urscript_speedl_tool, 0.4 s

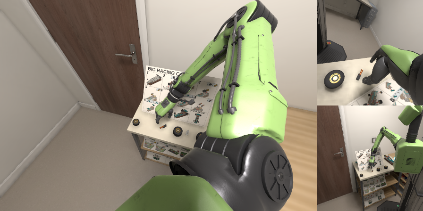R 29 566 342, 1 100 1, -87 1 -50, 39, tips 15 10 125, 15 84 126, 6 44 74, -10 40 66. Base. Head -38 52. Camera 661, 0 79 61, 100 0 0

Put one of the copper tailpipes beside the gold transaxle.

speedl(in_tool([0.000, 0.001, 0.049, 0.00, 0.00, 0.00]), a=5)
rq_move(151)
set_thumb([0.000, 0.000, 0.000])
set_index([0.000, 0.000, 0.000])
set_middle([0.000, 0.000, 0.000])
set_ring([0.000, 0.000, 0.000])
set_base([0.000, 0.000, 0.000])
set_head([0.00, 0.00])
